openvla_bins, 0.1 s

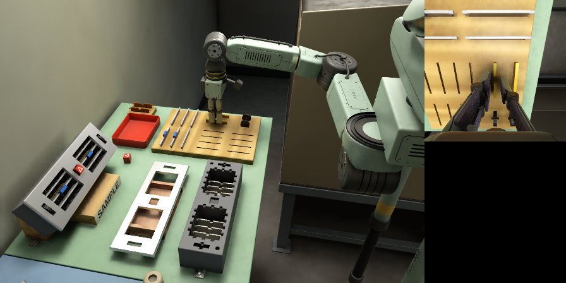R 14 -87 1230, 2 80 60, 21 -59 78, 17. Base. Camera 706, -2 -80 -61

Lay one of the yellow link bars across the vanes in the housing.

128 128 129 128 128 128 36 128 128 128
